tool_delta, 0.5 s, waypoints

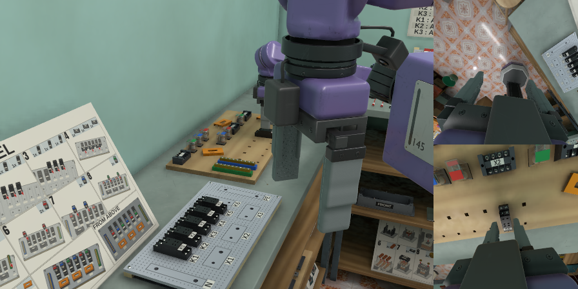R 162 488 1330, 0 100 -1, 35 1 94, 33. L 92 219 398, 0 100 0, -28 0 96, 94. Camera 549, 0 39 92, 100 -1 0

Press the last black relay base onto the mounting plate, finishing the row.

R500501517499500500500 L500499500500500500500
